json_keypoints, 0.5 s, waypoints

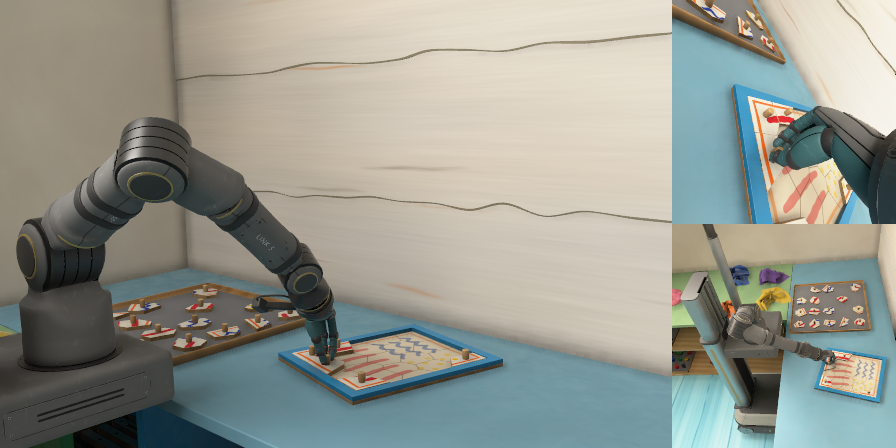R 446 -139 792, 9 0 -100, 88 46 8, 6, tips 12 30 105, 17 48 106, 4 49 107. Base. Camera -424 -1091 1228, 68 71 -16, 72 -69 -3
{"arm": {"points": [435.3, -139.4, 911.7, 434.6, -145.0, 791.2, 457.4, -133.1, 793.3], "thumb": [11.8, 30.3, 105.2], "index": [17.3, 48.3, 105.6], "middle": [4.3, 49.2, 106.9]}, "base": [0.0, 0.0, 0.000]}

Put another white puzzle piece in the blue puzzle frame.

{"arm": {"points": [436.9, -139.4, 909.3, 436.2, -144.4, 788.9, 456.8, -133.7, 790.6], "thumb": [11.8, 31.5, 103.1], "index": [18.3, 47.3, 104.6], "middle": [2.8, 47.6, 103.8]}, "base": [0.3, 0.3, 0.000]}
